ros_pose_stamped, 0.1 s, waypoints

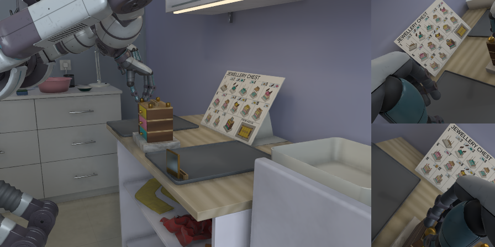R 554 136 184, 5 -3 -100, 92 38 3, 11, tips 22 42 153, 34 73 155, 9 72 155. L 501 412 270, 5 -1 -100, -97 23 -5, 28, tips 22 -34 153, 34 -83 155, 9 -82 154. Base. Camera 529 -1208 388, 15 96 -23, 99 -15 0
right_pose: {position: {x: 0.5536, y: 0.1355, z: 0.1836}, orientation: {x: 0.556, y: 0.831, z: 0.002, w: 0.028}}
right_gripper: {position: 0.0107}
right_thumb: {thumb_x: 0.0217, thumb_y: 0.0415, thumb_z: 0.1531}
right_index: {index_x: 0.0343, index_y: 0.0734, index_z: 0.1551}
right_middle: {middle_x: 0.0093, middle_y: 0.0720, middle_z: 0.1546}
left_pose: {position: {x: 0.5007, y: 0.4121, z: 0.2702}, orientation: {x: -0.620, y: 0.784, z: -0.021, w: 0.017}}
left_gripper: {position: 0.0283}
left_thumb: {thumb_x: 0.0216, thumb_y: -0.0337, thumb_z: 0.1528}
left_index: {index_x: 0.0341, index_y: -0.0826, index_z: 0.1550}
left_middle: {middle_x: 0.0087, middle_y: -0.0821, middle_z: 0.1545}
base: {forward: 0.0000, left: 0.0000, turn_left: 0.000}

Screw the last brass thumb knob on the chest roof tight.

right_pose: {position: {x: 0.5531, y: 0.1356, z: 0.1836}, orientation: {x: 0.615, y: 0.788, z: 0.001, w: 0.027}}
right_gripper: {position: 0.0000}
right_thumb: {thumb_x: 0.0220, thumb_y: 0.0494, thumb_z: 0.1508}
right_index: {index_x: 0.0328, index_y: 0.0675, index_z: 0.1530}
right_middle: {middle_x: 0.0088, middle_y: 0.0679, middle_z: 0.1529}
left_pose: {position: {x: 0.5003, y: 0.4115, z: 0.2702}, orientation: {x: -0.622, y: 0.782, z: -0.021, w: 0.016}}
left_gripper: {position: 0.0276}
left_thumb: {thumb_x: 0.0217, thumb_y: -0.0335, thumb_z: 0.1529}
left_index: {index_x: 0.0340, index_y: -0.0827, index_z: 0.1550}
left_middle: {middle_x: 0.0096, middle_y: -0.0819, middle_z: 0.1545}
base: {forward: 0.0005, left: -0.0008, turn_left: 0.001}
